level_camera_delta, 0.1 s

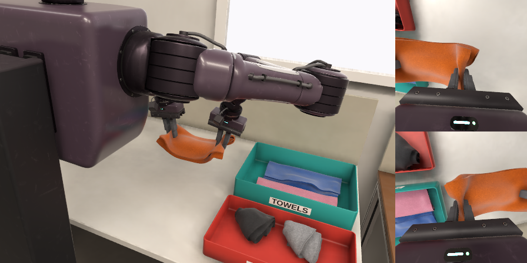R 103 489 906, -12 98 16, -91 -17 39, 11. L -66 492 981, 19 98 2, -89 16 42, 11. Base. Camera 1498, 2 44 90, 100 -5 0

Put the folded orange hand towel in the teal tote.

R501500499500500499495 L501500499500500500495 B507459500
